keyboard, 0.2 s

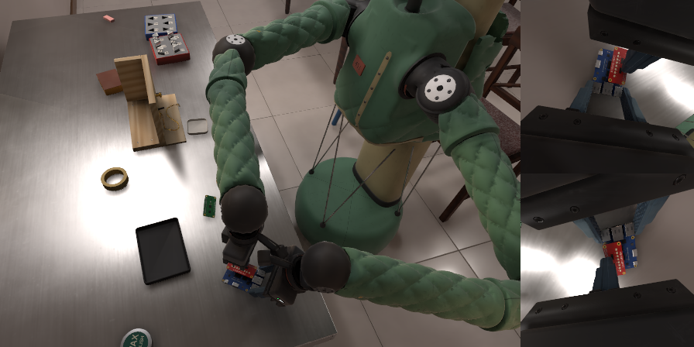R -10 761 365, 0 100 0, -37 0 -93, 0. L 27 772 321, -53 82 21, 37 0 93, 49. Camera 793, 3 78 63, 100 -3 0

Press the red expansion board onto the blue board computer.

R> f7 L> x10
